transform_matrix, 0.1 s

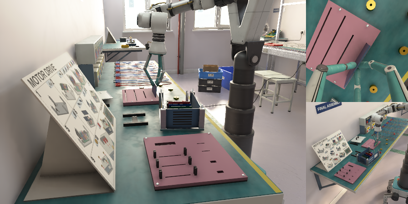R 424 -112 69, 8 -1 -100, -99 15 -9, 5, tips 0 -8 200, 7 5 200, -8 5 200. Base. Camera 762 982 361, -27 -91 -32, -96 29 -1
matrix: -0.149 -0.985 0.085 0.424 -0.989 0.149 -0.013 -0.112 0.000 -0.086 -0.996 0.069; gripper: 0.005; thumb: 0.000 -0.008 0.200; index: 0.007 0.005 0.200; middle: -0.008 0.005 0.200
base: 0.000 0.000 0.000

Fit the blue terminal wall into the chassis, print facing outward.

gripper: 0.001; thumb: 0.000 -0.009 0.200; index: 0.002 0.001 0.199
